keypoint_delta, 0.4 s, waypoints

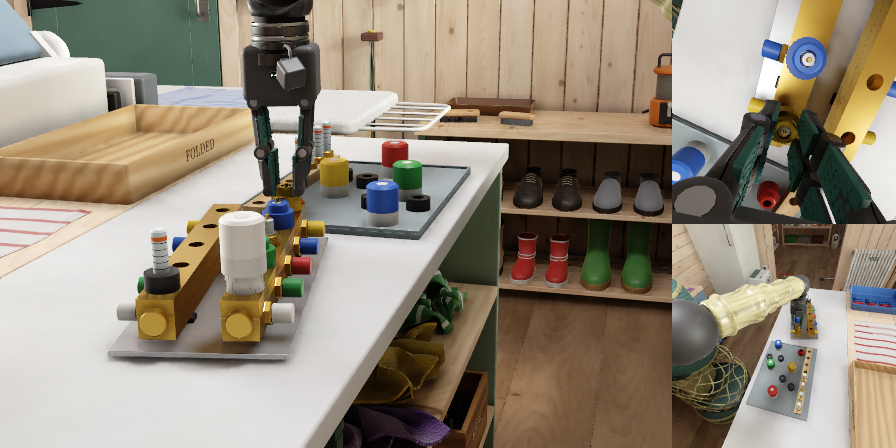R -62 257 1066, 0 100 -1, -100 0 10, 20. Camera 350, -1 28 96, 100 2 0

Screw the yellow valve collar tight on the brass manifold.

R500500500471501487529501513
